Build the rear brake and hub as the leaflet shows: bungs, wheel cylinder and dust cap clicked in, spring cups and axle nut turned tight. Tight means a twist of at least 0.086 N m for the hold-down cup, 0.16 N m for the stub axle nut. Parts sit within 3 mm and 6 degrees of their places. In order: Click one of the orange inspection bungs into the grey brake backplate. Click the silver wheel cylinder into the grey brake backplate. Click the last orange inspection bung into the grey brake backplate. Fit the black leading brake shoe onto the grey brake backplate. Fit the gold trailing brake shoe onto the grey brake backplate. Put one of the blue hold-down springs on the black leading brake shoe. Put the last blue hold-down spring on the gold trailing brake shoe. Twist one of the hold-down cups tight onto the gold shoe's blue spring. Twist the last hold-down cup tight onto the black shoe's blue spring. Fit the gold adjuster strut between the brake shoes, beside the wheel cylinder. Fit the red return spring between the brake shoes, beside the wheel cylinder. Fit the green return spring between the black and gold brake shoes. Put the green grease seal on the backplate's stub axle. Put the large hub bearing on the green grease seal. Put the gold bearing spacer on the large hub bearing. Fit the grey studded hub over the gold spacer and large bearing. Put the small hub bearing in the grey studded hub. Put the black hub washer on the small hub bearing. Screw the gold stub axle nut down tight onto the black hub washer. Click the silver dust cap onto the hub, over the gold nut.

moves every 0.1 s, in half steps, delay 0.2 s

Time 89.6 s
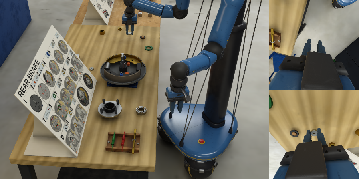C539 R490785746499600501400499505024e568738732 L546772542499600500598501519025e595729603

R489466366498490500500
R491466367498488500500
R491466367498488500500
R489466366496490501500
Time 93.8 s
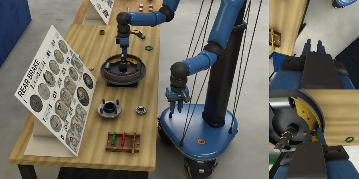C539 R484772661500600500501500600024e545731709 L546772542499600500598501519025e595729603

R500500500500504500500
hold
R500500500500504500500
R500500500500520500500
R500500500500534500500
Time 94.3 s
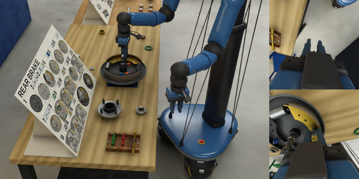C539 R484772661500600500519500598023e545731709 L546772542499600500598501519025e595729603

R500500500500526500500
hold
hold
R500500500500518500500
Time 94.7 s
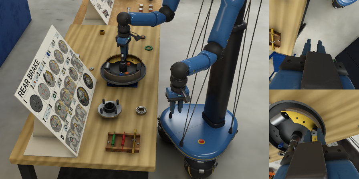C539 R484772661500600500536500593022e545731709 L546772542499600500598501519025e595729603

R500500500500534500500
R500500500500526500500
R500500500500512500500
hold
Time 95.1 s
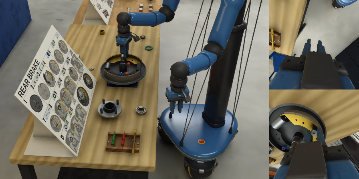C539 R484772661500600500547500588022e545731709 L546772542499600500598501519025e595729603

hold
R500500500500504500512
hold
hold
hold
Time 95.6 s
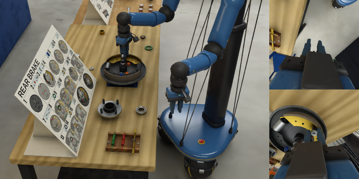C539 R484772660500600500551500586022e545731709 L546772542499600500598501519025e595729603

hold
hold
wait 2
R500480502500500500504
R495464503500496502500
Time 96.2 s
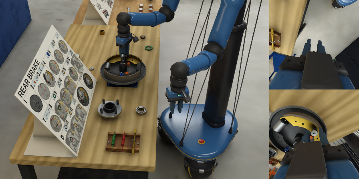C539 R484772660500600500552500586034e545731709 L546772542499600500598501519025e595729603

R468468513500476502500
R437484527500454500500
R410498535500436498500
R397510540500428500500
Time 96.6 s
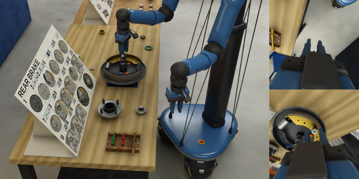C539 R481767662499600500545500589034e543730708 L546772542499600500598501519025e595729603

R396522542500426500500
R400534541500428500500
R419548533500440502500
R439558525500454502500
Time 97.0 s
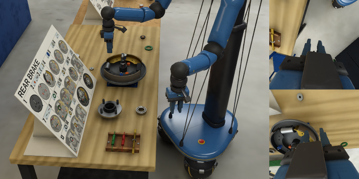C539 R460769670500600500495500600038e529723708 L546772542499600500598501519025e595729603

R461556518502470502500
R475544511502482502500
R489526504500490502500
hold
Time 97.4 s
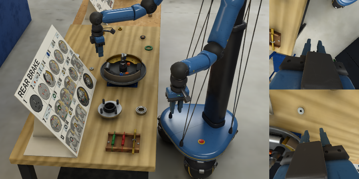C539 R445781676501600500460500592038e518716708 L546772542499600500598501519025e595729603

hold
hold
B502502499
B506510493
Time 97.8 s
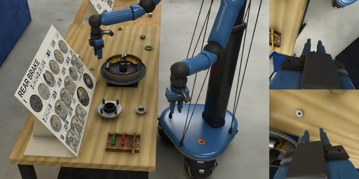C539 R444784677500600500456500590038e517715708 L546772542499600500598501519025e595729603

B512521485
B518532478
B523541473
B528548467
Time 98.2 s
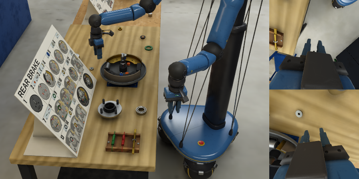C539 R443784677500600499458501591038e517715705 L542771539499600499599501517025e593729598

B531552464
B532553463
B531553463
B530550464
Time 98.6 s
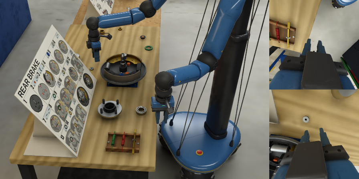C539 R441784668500600500467500594038e517715691 L526772522499600500600501507025e582729578

B526545468
B522537473
B516529480
B510518487
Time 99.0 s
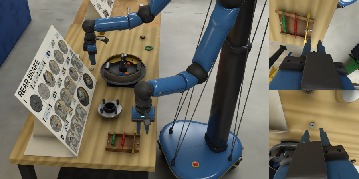C539 R436784662500600500477500597038e515715676 L505772507500600500600501496025e567729556

B504508494
hold
hold
hold
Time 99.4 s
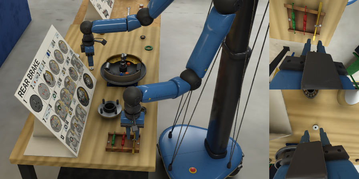C539 R434784659500600500482500598038e513715670 L496772502500600501600500492025e560729548

hold
hold
hold
hold
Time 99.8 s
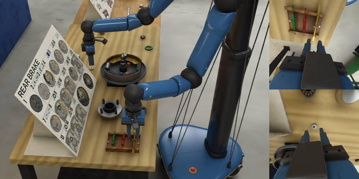C539 R435784660500600500482500598038e513715670 L497771503499600500600501492025e561729549

hold
hold
R499510504
R497520503
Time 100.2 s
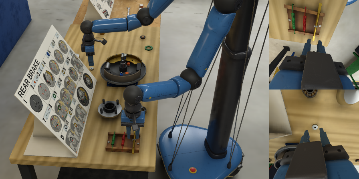C539 R435784660500600500481500598038e513715670 L497772502499600500600501492025e561729548

R497518503
R500510502
R500504500
hold
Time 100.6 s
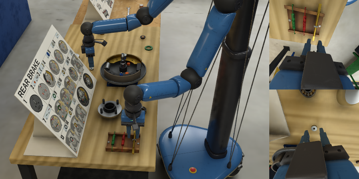C539 R434787660500600500481500598038e512714670 L497772503499600500600501492025e561729549

hold
hold
hold
hold
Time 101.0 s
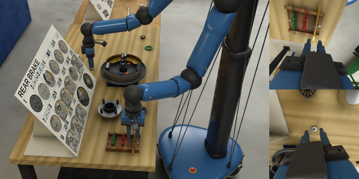C539 R434788660500600500482500598038e512714670 L497772503499600500600501492025e561729549

hold
R502518502
R502536502
R500534500
R500524500
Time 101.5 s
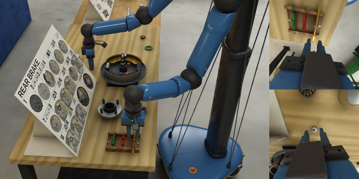C539 R434791661500600500481500598038e512714670 L497772503499600500600501492025e561729549

hold
R500502500
hold
hold
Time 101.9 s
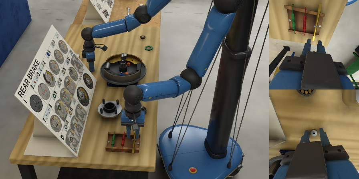C539 R434795661500600500481500598038e510712670 L497772503499600500600501492025e561729549

R500498500500500500462
hold
hold
hold
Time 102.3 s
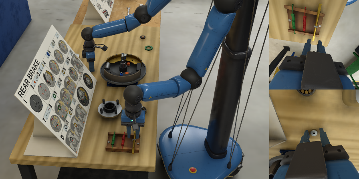C539 R434795661500600500481500598037e510712670 L497772503499600500600501492025e561729549

hold
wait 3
R500488500
R502472498
R510446490500498500500
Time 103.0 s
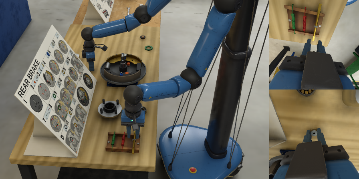C539 R434795661500600500481500598023e510712670 L497772503499600500600501492025e561729549

R525424479500496500500
R546416461500492500500
R564422443500490498500
R575434431500488498500
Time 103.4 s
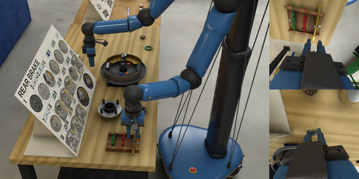C539 R437784658499600500480500598023e516717670 L497772503499600500600501492025e561729549

R580448426500486498500
R586466421500486498500
R588482417500486498500
R588490419498486498500
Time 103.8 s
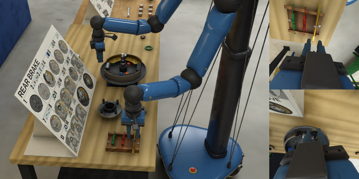C539 R452769644499600500471499596023e528725665 L497772503499600500600501492025e561729548

R585494423498486498500
R575496433498488500500
R560498444498490502500
R539508462500494500500
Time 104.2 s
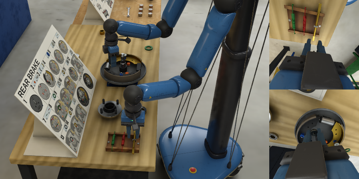C539 R471766627499600500461500592023e540730661 L497772503499600500600501492025e560729548

R523516479500496498500
R510516492
R502512498
hold
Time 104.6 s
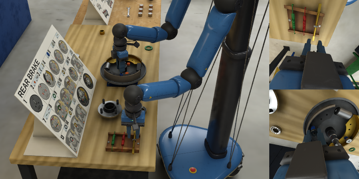C539 R480767618499600500457500590023e545732660 L497772503499600500600501492025e561729549

hold
hold
hold
R500500500
hold
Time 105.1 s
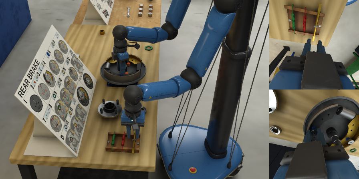C539 R481769618500600500456500590023e545732660 L497772503499600500600501492025e561729549

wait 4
R500502498
R500508498
R500514500
R500514502
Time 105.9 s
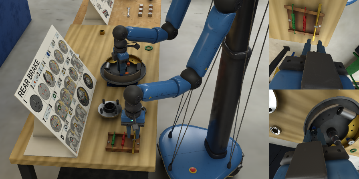C539 R480770618500600500456500590023e545732660 L497772503499600500600501492025e561729549

R500510500
hold
hold
hold
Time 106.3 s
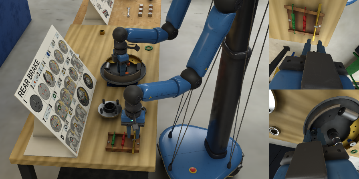C539 R480772618500600500456500590023e546732660 L497772503499600500600501492025e561729549

R500504500500544498500
R500504500500586498500
R500504500500602500500
R500502500500604500500
R500502500500604500500
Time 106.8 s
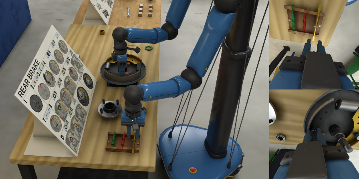C539 R480772618500600500487500599023e545732660 L497772503499600500600501492025e561729549

R500502500500604500500
R500502500500604500500
R500500500500604500500
R500500500500602500500
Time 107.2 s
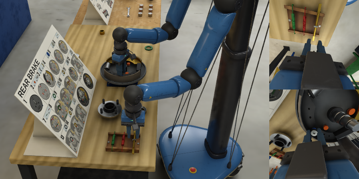C539 R480772618500600500560500580023e546732660 L497772503499600500600501492025e561729549

R500500500500594500500
R500500500500560500500
R500500500500522500500
hold
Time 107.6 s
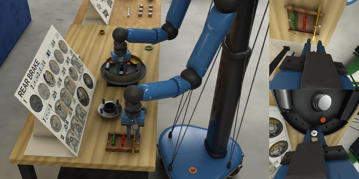C539 R480772618500600500599500516023e546732660 L497772503499600500600501492025e561729549

hold
R500500500500520500500
R500500500500536500500
R500500500500528500500
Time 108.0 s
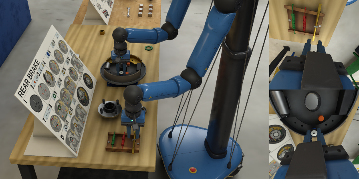C539 R480772618500600500600500507022e546732660 L497772503499600500600501492025e561729549

hold
R500500500500506500500
hold
hold
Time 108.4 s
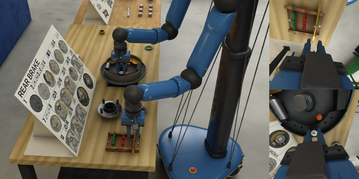C539 R480772618500600500600500491022e545732660 L497772503499600500600501492025e561729549

R500500500500502500512
hold
hold
hold
hold
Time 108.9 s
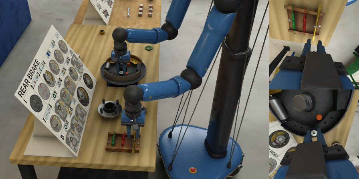C539 R480772618500600500599500490028e545732660 L497772503499600500600501492025e561729549

hold
R500480500 L499518504
R501458504497500503500 L499538506
R504434519490502518500 L501542506
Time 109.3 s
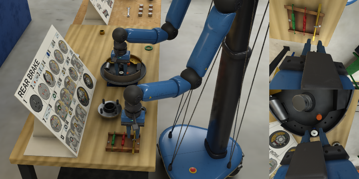C539 R480772618500600500599500489034e545732660 L497772503499600500600501492025e561729549

R510418539484506533500 L502534502
R520420566483512539500 L502520502
R529436589486516536500 L502510502
R536468604494518525500
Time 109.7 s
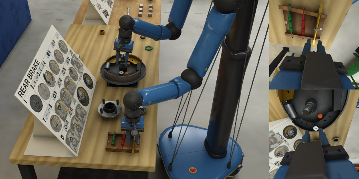C539 R481756623483598492598516485034e551734664 L496781503500600500600500492025e561730550

R541496616505520515500
R544518621511520507500
R547532619515520497500
R549538620519522490500
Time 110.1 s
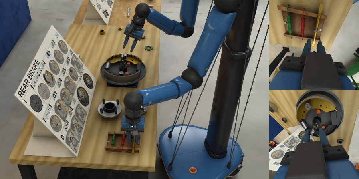C539 R490751647465593493591532472034e570738677 L497781504499600500600501492025e562730550

R551538620520522486500
R552538623520522482500
R552538623521522480500 L500500500
R553538621520520476500
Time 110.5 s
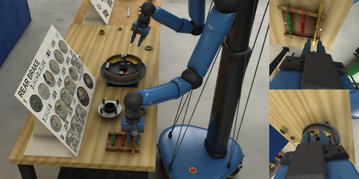C539 R500759673473596510588529462034e586738681 L496781504499600500600501492025e562730550

R555536619519520471500
R554534613515518469500
R552532604511516468500
R543530590509514471500
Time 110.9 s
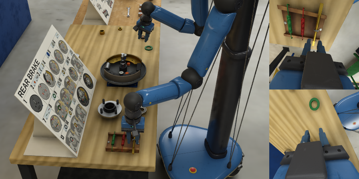C539 R512767699493597525586518452034e591737677 L497781504499600500600501492025e562730550

R535526572506512475500
R524526548502508482500
R515524526501504488500
R508514512
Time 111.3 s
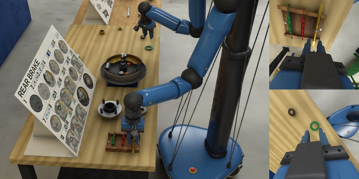C539 R521773716515595528583504444034e586738674 L496781504499600500600501492025e562730550

R503504503501500496500
hold
R500500500
hold
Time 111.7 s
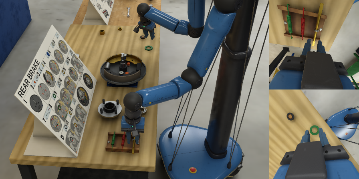C539 R522776718519594528582500443034e584738674 L496781504499600500600501492025e562730550

hold
L502518498
L504538499
L504540499
L500532500
L500518500
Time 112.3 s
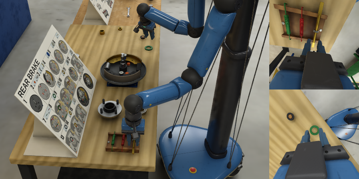C539 R522776718520594528582500443034e584738674 L497786504500600500600500492025e562730550

hold
hold
hold
L500500500500500500475
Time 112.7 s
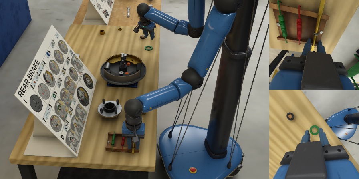C539 R522776718520594528582500443034e584738674 L497790503499600500600501492025e562730550

hold
hold
hold
hold
hold
